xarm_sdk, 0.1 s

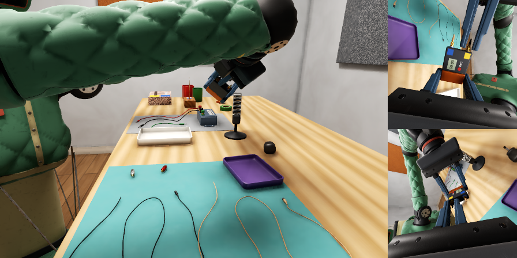R 647 367 229, -77 43 -48, 60 24 -76, 11. L 599 411 185, -4 -79 -61, -64 -45 63, 49. Camera 1012 -82 285, -68 67 -31, 70 71 0
right.set_servo_cartesian([647.5, 367.5, 228.9, -122.1, -26.3, 76.5])
right.set_gripper_position(87)
left.set_servo_cartesian([599.3, 410.7, 185.0, 134.0, -29.0, -28.3])
left.set_gripper_position(379)

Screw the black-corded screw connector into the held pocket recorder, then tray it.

right.set_servo_cartesian([646.9, 367.8, 228.9, -122.1, -26.3, 76.6])
right.set_gripper_position(141)
left.set_servo_cartesian([599.2, 411.0, 185.4, 134.1, -29.1, -28.1])
left.set_gripper_position(306)
